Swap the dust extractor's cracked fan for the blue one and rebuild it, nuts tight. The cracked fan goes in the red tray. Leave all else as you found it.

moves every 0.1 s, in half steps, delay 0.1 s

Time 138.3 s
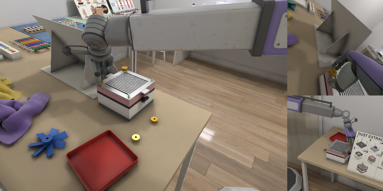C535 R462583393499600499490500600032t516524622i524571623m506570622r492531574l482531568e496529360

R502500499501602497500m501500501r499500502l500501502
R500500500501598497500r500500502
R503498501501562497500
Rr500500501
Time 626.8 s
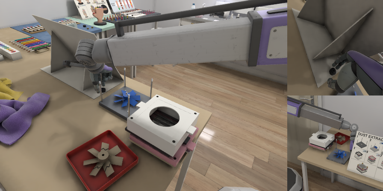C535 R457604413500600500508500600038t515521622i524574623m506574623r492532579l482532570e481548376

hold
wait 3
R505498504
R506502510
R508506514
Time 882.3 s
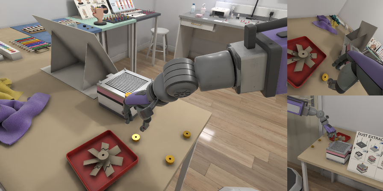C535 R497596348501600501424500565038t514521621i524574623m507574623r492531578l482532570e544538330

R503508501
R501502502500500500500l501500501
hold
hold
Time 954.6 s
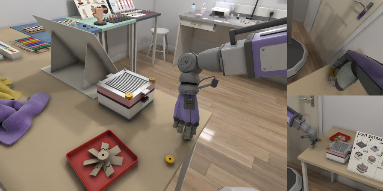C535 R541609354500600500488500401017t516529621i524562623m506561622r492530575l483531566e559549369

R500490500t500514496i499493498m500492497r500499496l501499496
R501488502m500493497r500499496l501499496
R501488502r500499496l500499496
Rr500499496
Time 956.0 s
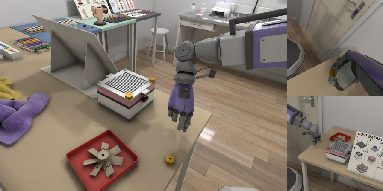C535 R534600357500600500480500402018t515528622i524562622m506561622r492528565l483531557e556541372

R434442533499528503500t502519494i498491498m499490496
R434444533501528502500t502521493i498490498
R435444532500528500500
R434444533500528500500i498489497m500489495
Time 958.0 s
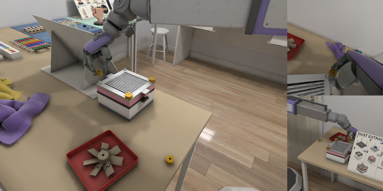C535 R462574393500600500406500467017t515529622i523562623m506560623r493529564l483531557e509521393

Rt500514496
hold
hold
hold
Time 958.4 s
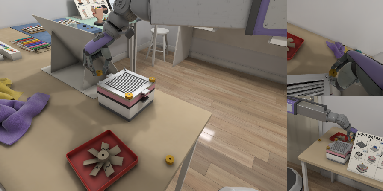C535 R462575393500600500406500467018t514528622i523562622m506561623r493529564l483531556e509522393

hold
R503504501
R503512501
R500520500
R500522500
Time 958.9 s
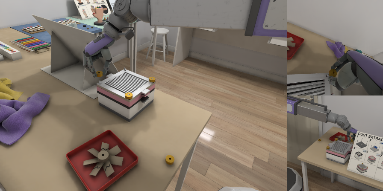C535 R462576393500600500406500466018t514528622i523562622m507561623r493529564l483531556e509523393

R502518499
R503510501
hold
hold
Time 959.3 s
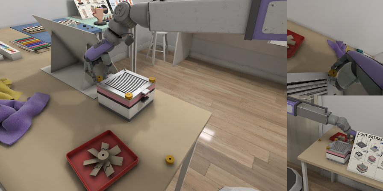C535 R462580393500600500406500466018t514528622i523562622m507561623r493529564l483531556e509527393

hold
Rt502514495
hold
hold
hold
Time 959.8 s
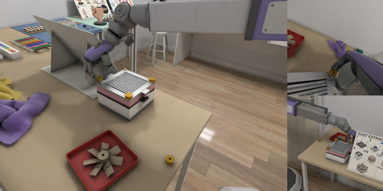C535 R462581393500600500406500467018t515528622i523562622m507561623r493529564l483531556e509527393

R502498499
R502502499
R502506499
R503510501
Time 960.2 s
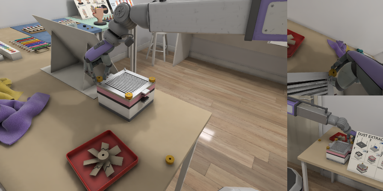C535 R462581393500600500406500467018t515528622i523562622m507560623r493529564l483531556e509527393

R503508501
R503506501
hold
Rt500514496
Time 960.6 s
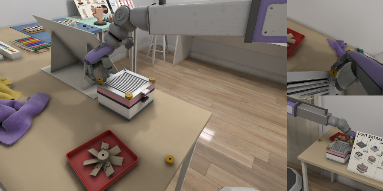C535 R462583393500600500406500467018t515528622i523562622m507560622r493529564l483531556e509529393

Rt501516495i499492498m499492496
Rt501518494i499491498m499491496
R502500499500506500500t501520493i499489497m499490495
R502500499500540500500m500490496
R503500501500578500500
R504500500500596500500i498491498
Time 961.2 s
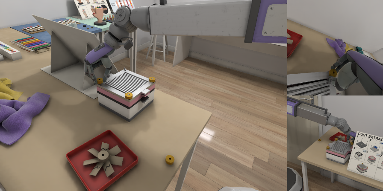C535 R462583393500600500403500477017t514528622i524561622m506560622r493529564l483531556e510529390

R503500498502598499500
R503500498503602501500
R502500499503602501500t505519494m499488495
R502500499503602501500
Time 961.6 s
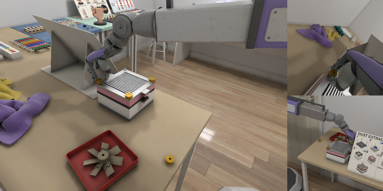C535 R462583393501600499411501546017t513529621i523561623m507561623r493529564l483531556e511528374

R502500499502602499500
R501500497502600499500
R501500497502600499500
R501500497502600499500
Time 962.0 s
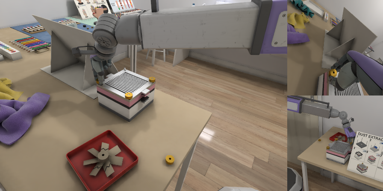C535 R462583393500600499465501594017t514529622i523561623m507561623r493529564l483531556e499529361

R501500497502600499500
R500500496502602499500
R498500497501594497500
R499500498501560497500
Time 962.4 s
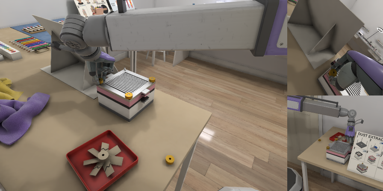C535 R463583393499600500545500589017t515529622i523562623m507561623r493529564l483531556e476529360

R499500498499524498500
hold
hold
R499496498500496500500t503514496i499492498m499491496
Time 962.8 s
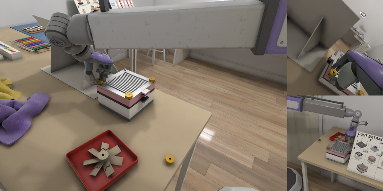C535 R463583393500600500560500580017t515529622i523562623m507561623r493529564l483531556e473529362

R499494498500486500500t501505499i500497500m500497499r500500499
R500496500498452501500t500499500i500501500m500501500r500500501
R500496500499418503500r499500500
R502496499499400503500t500499500r500500499
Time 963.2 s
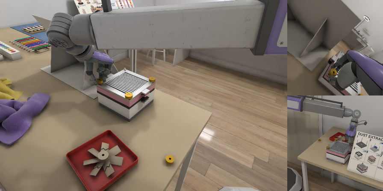C535 R463583393501600500547500588019t515529622i524563623m506562623r493529564l483531556e477529360

R502496499501396502500t500499500i499500500m500500499r500500499
R502496499501398502500t500497500i500502500m500502500
R502498499499396503500t500494500i500509500m500508500r500500503l500499503
R502498499499398503500t500496500i500508499m500509499r499499505l499500508
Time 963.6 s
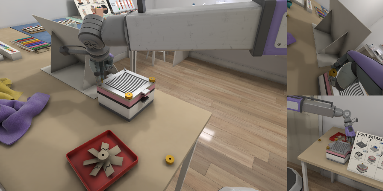C535 R462583393501600500476500597023t515527622i523565623m506564623r493529564l483531556e496528359

R503496501499398503500t500499500i500505499r499501509l499500507
R504494502499398503500i500500499m500501500r499501506l499502510
R505496504499398503500i500498500r500501504
R503496505499396503500r500501503l500501505
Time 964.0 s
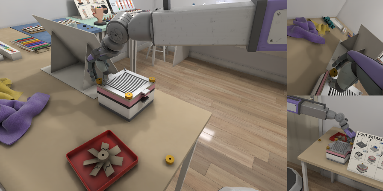C535 R462583392502600500416501555034t515524622i523572622m506573622r492529573l482531564e510528370

R502496503498398504500m500499500r500501503l500501502
R501496502497398502500l500501502
R501498502497404502500r499501502
R501496502497438502500
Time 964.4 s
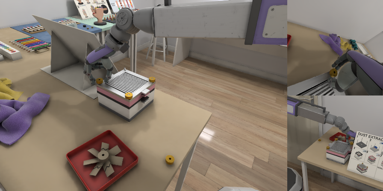C535 R463583392501600501401501483032t515524622i523570623m506571623r492530577l481532569e511528388

R502496503497476502500l501500501
hold
R503498501
Rt500502500i500501500m500498500
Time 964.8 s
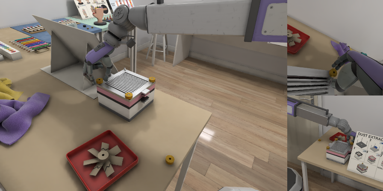C535 R462583393500600500410500457032t515524622i523570623m506571623r491531578l482532570e507529395

Rt500505500i500498500m500495500
Rm500495500
Rt500505500m500495500
Rt500505500i500497500m500495500
Rt501500500m500495500
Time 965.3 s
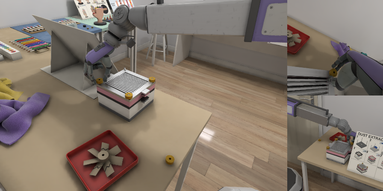C535 R463583393500600500410500457023t515529622i523569623m506565623r491531578l482532570e507529395

Rt500499500m500500499
Ri500497500m500500499
hold
Ri500497500
Ri500497500
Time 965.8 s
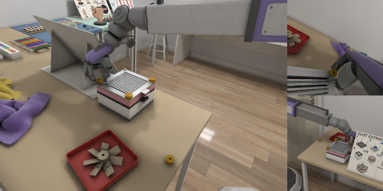C535 R462583392500600500410500457022t515528622i523564623m506565623r491531578l482532570e507529395

Ri500496500
Rt500505499i500499500m500498500
Rt501512496i500497499m500495498r500500497l501500498
R503498501500508500500r500499496l502499496
